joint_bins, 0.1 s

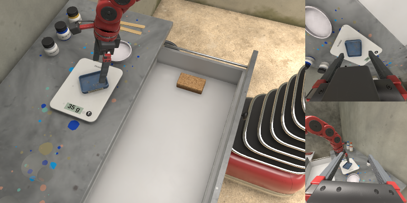R joints -33 2 28 19 -39 14 -83, 624 66 505, 47 88 -7, 87 -48 -9, 80. L joints -44 13 34 4 41 -22 -160, 650 348 306, 25 20 -95, -64 77 0, 80. Torso joints 868. Camera 275 779 983, 22 -47 -85, -93 -37 -3

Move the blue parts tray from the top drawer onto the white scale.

128 128 128 128 128 128 128 255 141 126 125 135 125 126 139 255 128
